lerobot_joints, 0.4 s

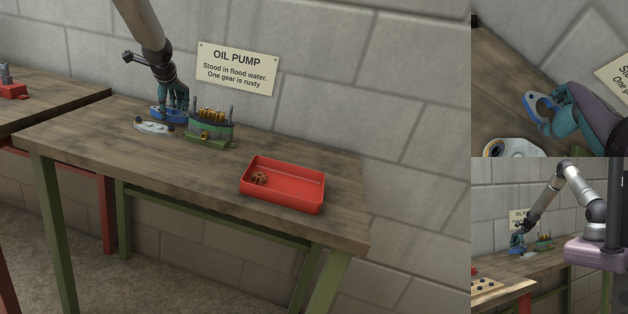R joints 33 59 15 80 5 7 -28, 663 -207 29, 0 0 -100, 99 -11 0, 51, tips 17 15 124, 20 82 125, 3 81 125, -13 78 121, -28 85 110. Torso joints 698. Base. Camera -213 -498 389, 88 6 -47, 14 -98 14
{"j1.pos": 32.9, "j2.pos": 59.0, "j3.pos": 15.0, "j4.pos": 80.3, "j5.pos": 5.2, "j6.pos": 6.9, "j7.pos": -27.6, "grip.pos": 53, "thumb_x.pos": 16.5, "thumb_y.pos": 14.9, "thumb_z.pos": 124.5, "index_x.pos": 19.8, "index_y.pos": 81.6, "index_z.pos": 125.1, "middle_x.pos": 3.5, "middle_y.pos": 80.6, "middle_z.pos": 125.0, "ring_x.pos": -13.1, "ring_y.pos": 78.3, "ring_z.pos": 121.4, "little_x.pos": -27.6, "little_y.pos": 85.2, "little_z.pos": 110.3, "t1.pos": 697.6, "forward.pos": 0.0, "left.pos": 0.0, "turn_left.pos": 0.0}

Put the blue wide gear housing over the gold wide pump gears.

{"j1.pos": 32.3, "j2.pos": 48.5, "j3.pos": 13.8, "j4.pos": 81.8, "j5.pos": 6.0, "j6.pos": 15.4, "j7.pos": -25.2, "grip.pos": 38, "thumb_x.pos": 18.5, "thumb_y.pos": 63.9, "thumb_z.pos": 104.5, "index_x.pos": 19.9, "index_y.pos": 51.5, "index_z.pos": 118.1, "middle_x.pos": 4.3, "middle_y.pos": 64.6, "middle_z.pos": 121.1, "ring_x.pos": -12.5, "ring_y.pos": 71.3, "ring_z.pos": 120.1, "little_x.pos": -27.6, "little_y.pos": 86.2, "little_z.pos": 110.3, "t1.pos": 697.8, "forward.pos": 0.0, "left.pos": -0.1, "turn_left.pos": 0.0}
